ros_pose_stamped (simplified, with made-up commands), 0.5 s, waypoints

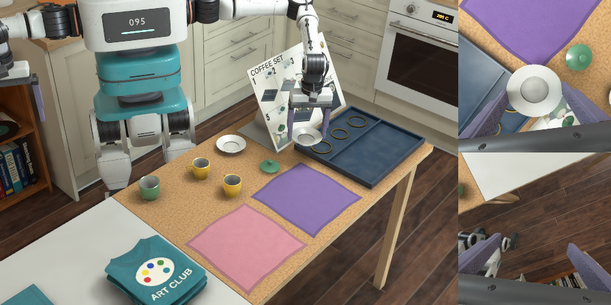R 353 -380 1073, 0 0 -100, 0 -100 0, 128. L 386 490 885, 0 0 -100, -21 -98 0, 99. Base. Camera 1737 -157 1931, -77 22 -61, 27 96 1
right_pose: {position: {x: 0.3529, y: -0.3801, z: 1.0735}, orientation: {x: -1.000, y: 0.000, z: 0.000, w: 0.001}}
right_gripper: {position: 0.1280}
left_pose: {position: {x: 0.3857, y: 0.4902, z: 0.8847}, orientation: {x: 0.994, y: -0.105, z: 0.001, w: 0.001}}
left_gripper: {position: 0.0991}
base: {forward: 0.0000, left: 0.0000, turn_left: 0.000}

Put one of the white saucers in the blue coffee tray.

right_pose: {position: {x: 0.3527, y: -0.3801, z: 1.0736}, orientation: {x: -1.000, y: 0.000, z: 0.000, w: 0.000}}
left_pose: {position: {x: 0.3584, y: 0.5630, z: 0.8573}, orientation: {x: 0.992, y: -0.125, z: 0.001, w: -0.002}}
left_gripper: {position: 0.0891}
base: {forward: 0.0002, left: -0.0001, turn_left: 0.000}
